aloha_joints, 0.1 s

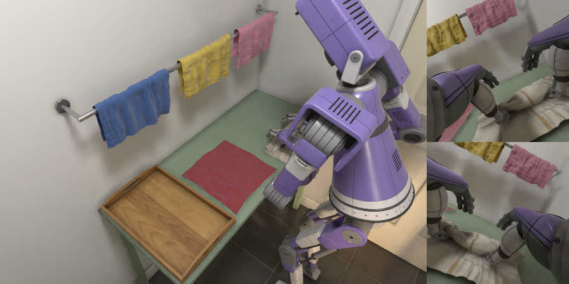R joints -26 24 3 118 15 6 15, 330 -238 39, 63 21 -75, 77 -1 64, 70, tips 16 7 125, 21 92 126, 4 92 125, -12 92 122. L joints 35 9 -92 98 -62 -81 99, 331 -133 40, 63 -21 -75, -77 0 -64, 72, tips 16 -5 124, 21 -92 125, 4 -92 125, -13 -93 121. Torso joints 482. Base. Camera -116 832 972, 49 -55 -68, -76 -65 -2
[0.610, 0.149, -1.597, 1.704, -1.087, -1.415, 1.729, 0.75, 0.016, -0.005, 0.124, 0.021, -0.092, 0.125, 0.004, -0.092, 0.125, -0.013, -0.093, 0.121, -0.446, 0.425, 0.057, 2.052, 0.258, 0.103, 0.267, 0.73, 0.016, 0.007, 0.125, 0.021, 0.092, 0.126, 0.004, 0.092, 0.125, -0.012, 0.092, 0.122, 0.482, 0.000, 0.000, 0.000]

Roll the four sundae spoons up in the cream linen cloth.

[0.609, 0.156, -1.542, 1.765, -0.951, -1.399, 1.646, 0.95, 0.015, 0.014, 0.121, 0.021, -0.091, 0.125, 0.004, -0.092, 0.125, -0.013, -0.093, 0.122, -0.433, 0.448, 0.070, 2.118, 0.279, -0.092, 0.287, 0.98, 0.014, -0.017, 0.120, 0.021, 0.092, 0.126, 0.004, 0.092, 0.126, -0.012, 0.093, 0.122, 0.482, 0.000, 0.000, 0.000]
